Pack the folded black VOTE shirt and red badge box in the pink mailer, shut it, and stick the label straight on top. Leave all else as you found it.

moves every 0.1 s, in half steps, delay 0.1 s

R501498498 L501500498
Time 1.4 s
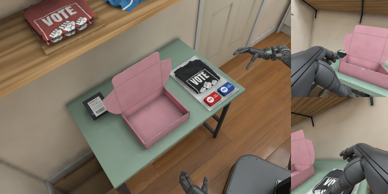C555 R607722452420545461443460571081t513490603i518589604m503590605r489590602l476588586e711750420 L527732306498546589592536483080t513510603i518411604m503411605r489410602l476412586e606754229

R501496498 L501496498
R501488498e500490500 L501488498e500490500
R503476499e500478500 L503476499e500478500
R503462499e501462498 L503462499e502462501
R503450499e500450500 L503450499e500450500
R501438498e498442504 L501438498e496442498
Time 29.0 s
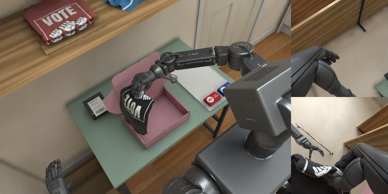C555 R472684379441564451451423459013t513514604i518541605m503540605r489538602l477540591e581666406 L400702307474556579530582452080t513511603i518411604m503410605r489410602l476412586e471681213

Le462432498
Ri496478488m502485489r503490494
hold
hold
Rt498535488r502492495
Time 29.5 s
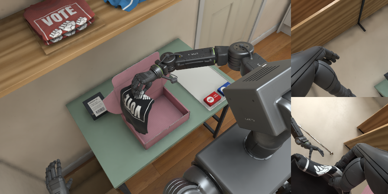C555 R472684379441564451451423459013t513514604i518541605m503540605r490538602l477540591e581666406 L400702307474556579530582452080t513511603i518411604m503410605r489410602l476412586e466670212

hold
hold
R512514511502500501500
R522532523
R533554536504500500500
R542566545506500501500m502484488r503491495
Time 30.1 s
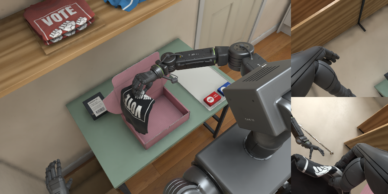C555 R473686380441564451451423459013t513514604i518540605m503540605r489538602l477540591e581667406 L400702307474556579530582452080t513511603i518411604m503410605r489410602l476412586e466670212

R545574551506500501500
R547576552506500501500r504490494
R540580548507500499500
R529580538507500499500
R503570515507500499500
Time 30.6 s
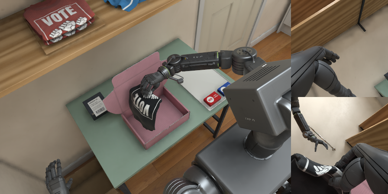C555 R480700390441566453451425456013t513514604i518540605m503540605r488538602l477540591e586673405 L400702307474556579530582452080t513511603i518411604m503410605r489410602l476412586e466670212

R476556490505500498500
R452542470506500497500
R443534458
R446530460504502497500
R461532468
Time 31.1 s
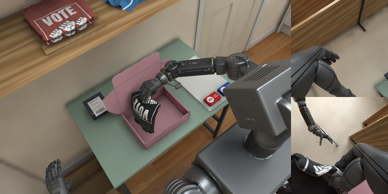C555 R476711389442568456450427453013t513514604i518540605m504540605r489538602l477540591e579678402 L400702307474556579530582452080t513511603i518411604m503410605r489410602l476412586e466670212

R483534484503504499500
R508534502503506499500
R534528521
R554522535501506498500
R563520543502504496500r504489493
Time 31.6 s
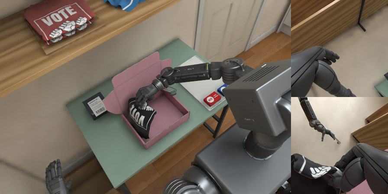C555 R472718387442570458448429453013t513514604i518540605m504540605r489538602l477540591e576681400 L400702307474556579530582452080t513511603i518411604m503410605r489410602l476412586e466670212

R567524545503504495500
R565532544506504494500
R563540543506504494500r503490494
R558546540506502494500
R552548534506502492500
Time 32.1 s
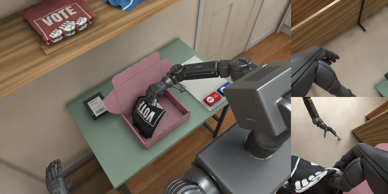C555 R484724395443572462444431453013t513514604i518541605m504540605r490538602l477540591e585682402 L400702307474556579530582452080t513511603i518411604m503410605r489410602l476412586e466670212

R543550530506502492500
R539552525507502490500
R533552522507502490500r504489493
R531550519507502490500
R526548516508502489500
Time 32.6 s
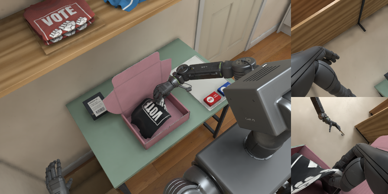C555 R493734401446577466440436451013t513514604i518541605m504540605r489538602l477540591e588683401 L400702307474556579530582452080t513511603i518411604m503410605r489410602l476412586e466670212

R520546513509502487500
R517544511509502487500
R513538509509502487500
R511526506
hold
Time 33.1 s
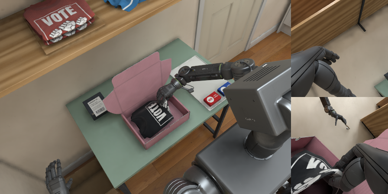C555 R496743404452583471435444449013t513514604i518540605m504540605r489538602l477540591e588685401 L400702307474556579530582452080t513511603i518411604m503410605r489410602l476412586e466670212

hold
R503500499
hold
hold
Rt498519497i498489495m501491495r502494497
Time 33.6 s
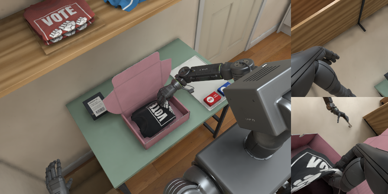C555 R497745405454584472433447448013t513514604i518540605m504540605r489538602l477540591e587685401 L400702307474556579530582452080t513511603i518411604m503410605r489410602l476412586e466670212

Rt499500500i500501500m500499500r500499500
Rt500499500m500501500r500501500l500501500
Rt500499499i499501500m501501499r500502500l500502500
Rt500499499i500502500m500502499r500502499l500503500
Rt500498500i500503501m500503500r500503499l500504500
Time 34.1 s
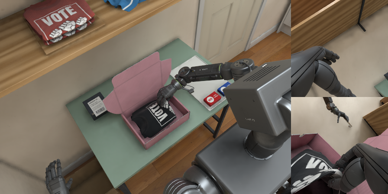C555 R497745405454584472433447448018t513511604i518542605m503541605r489540602l477540591e587685400 L400702307474556579530582452080t513511603i518411604m503410605r489410602l476412586e466670212

Rt500496500i500513501m500511500r500509500l499513501
Rt500494501i500518501m500521501r498523501l498520501
Rt500491501i499525500m500523500r499524501l500524500
Rt500488501i499520499m500522500r501523500l499521500
Rt500486500i499519499m500517500r502515500l501517498
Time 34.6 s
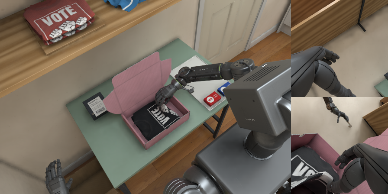C555 R497745405454584472433447448044t513504604i518561607m503561606r488560603l476561592e587685401 L400702307474556579530582452080t513511603i518411604m503410605r489410602l476412586e466670212

Rt500489499i500514499m500515500r501516500l501512497
Rr500511499l501509496
Rr500507499
R507496504504500497500
R514492507506500494500
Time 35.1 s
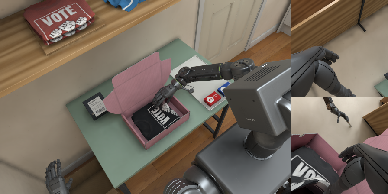C555 R497745405454584472433447448080t513490603i518582605m503582606r489582602l477581590e587685401 L400702307474556579530582452080t513511603i518411604m503410605r489410602l476412586e466670212

R520488513508500489500t500502501
R526486516509500487500t500503501
R527478517508500489500t500504501
R527470517507500490500t500504501
R529454518503502495500t500504500
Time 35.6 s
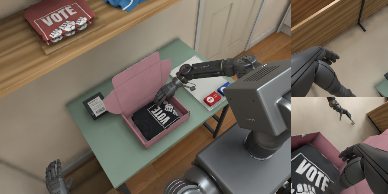C555 R500743407460588476430454446077t513492604i518582605m503582605r489583602l477581589e590680403 L400702307474556579530582452080t513511603i518411604m503410605r489410602l476412586e466670212

R531438519498502499500l500502499
R540436519492508502500
R555446520483518502500
R575470521473530499500
R593494522466542496500
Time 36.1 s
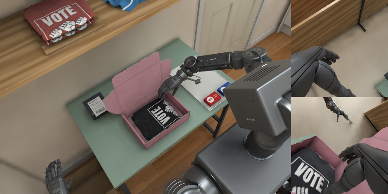C555 R507733411460589477427454449073t513496604i518582605m503582605r489583602l477581589e599674406 L400702307474556579530582452080t513511603i518411604m503410605r489410602l476412586e466670212

R603516523461552493500
R612528523457558491500
R617534523456560490500
R618536522454560489500
R618536522455562487500
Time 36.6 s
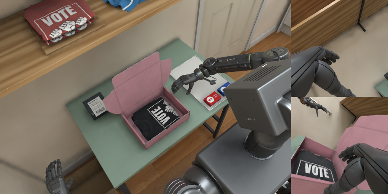C555 R525735415455583469415449489073t513496604i518582605m503582605r489583602l477582589e620674402 L400701307474556579530582452080t513511603i518411604m503410605r489410602l476412586e466670212

R618538522455562487500
R619538523455562487500
R619538523456562490500
R618536522456562490500
R616536521456560488500
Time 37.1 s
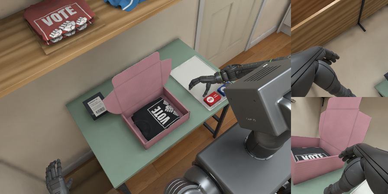C555 R548742419447577465417460539073t513496604i518582605m503582605r489583602l477582589e637673394 L400701307474556579530582452080t513511603i518411604m503410605r489410602l476412586e465670212

R610534520458556489500
R597530518463550489500
R579524513471542491500
R561518510479532493500
R540512505484522496500
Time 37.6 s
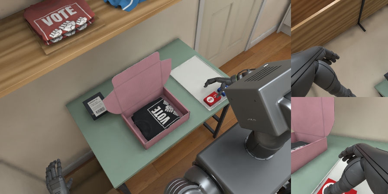C555 R568748423439571466436481575073t513496604i518582605m503582605r489583602l477582589e646669388 L400701307474556579530582452080t513511603i518411604m503410605r489410602l476412586e465670212

hold
hold
hold
hold
hold
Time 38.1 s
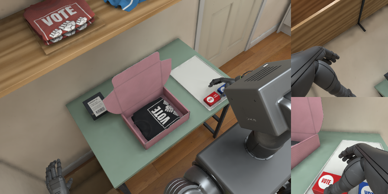C555 R573750424437570467443488582073t513496604i518582605m503582605r489583602l477582589e648668386 L400701307474556579530582452080t513511603i518411604m503410605r489410602l476412586e465670212

hold
hold
R499498497
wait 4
Le504508500
Le516530499
Le527550501
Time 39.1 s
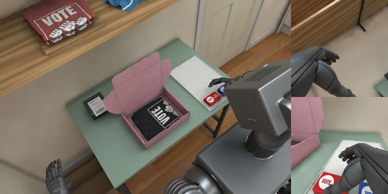C555 R572750424437570467443488582073t513496604i518582605m503582605r489583602l477582589e648668386 L400701307474556579530582452080t513511603i518411604m503410605r489410602l476412586e465670212

Le531564505
Le534568509
Le534568513
Le534568518
Le531568523
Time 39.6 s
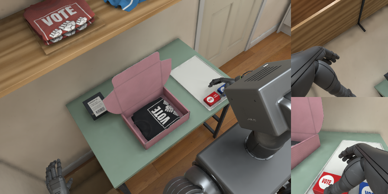C555 R572750424437570467443488582073t513496604i518582605m503582605r489583602l477582589e648668386 L400701307474556579530582452080t513511603i518411604m503410605r489410602l476412586e471681213

Le531570528
Le531572535
Le531572539
hold
hold
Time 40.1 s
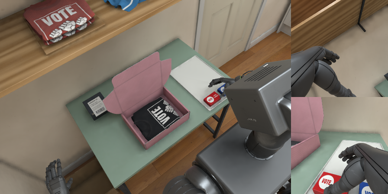C555 R572750424437570467443488582073t513496604i518582605m503582605r489583602l477582589e648668386 L401701307474555579530582452080t513511603i518411604m503410605r489410602l476412586e477694219

hold
hold
hold
hold
R497516496
R494534494e482522509
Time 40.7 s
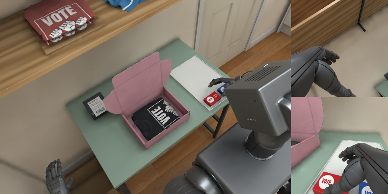C555 R572750424437570467443488582073t513496604i518582605m503582605r489583602l477582589e648668386 L400701307474556579530582452080t513511603i518411604m503410605r489410602l476412586e479698221

R489550492
R487556491
R487556491
R490550490
R493534492
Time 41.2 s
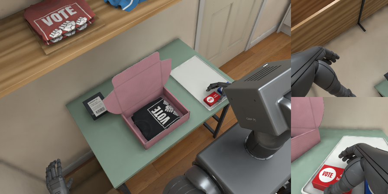C555 R570759423437570466443488582073t513496604i518582605m503582605r489583602l477582589e644674388 L400701307474556579530582452080t513511603i518411604m503410605r489410602l476412586e479698221

R497520494
hold
hold
hold
Rt499504500i500497500m500498500r500497500l500497501
Rt499510500i500492500m500492500r500491500l500492503
